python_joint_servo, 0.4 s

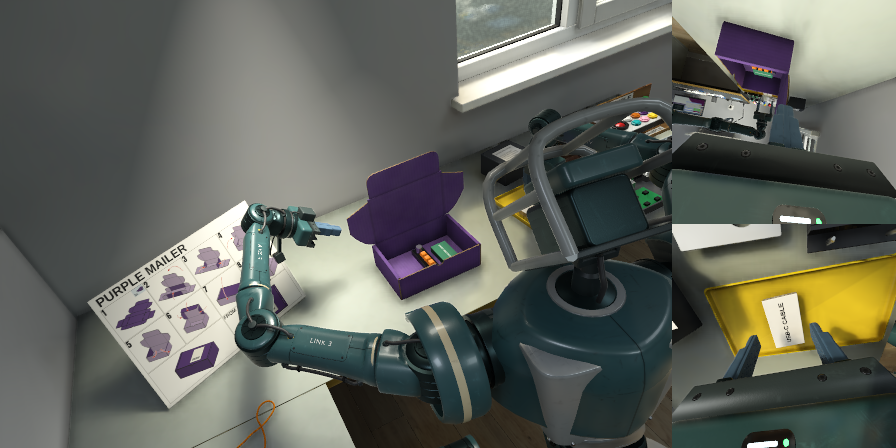R joints 94 39 -92 67 -87 92 -78, 576 -284 870, 0 0 -100, -96 -27 0, 70. L joints 86 62 -75 72 -43 80 -71, 540 293 975, 14 -81 -57, 99 17 1, 0. Torso joints 274. Base. Camera -367 358 1698, 79 -6 -61, -22 -96 -19
right.servo_j([1.647, 0.677, -1.610, 1.169, -1.516, 1.605, -1.357])
right.gripper.move(0.070)
left.servo_j([1.502, 1.074, -1.317, 1.256, -0.757, 1.392, -1.242])
left.gripper.move(0.000)
torso.move(0.274)
base.move(0.000, 0.000, 0.000)

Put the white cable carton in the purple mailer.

right.servo_j([1.590, 0.687, -1.622, 1.189, -1.539, 1.543, -1.339])
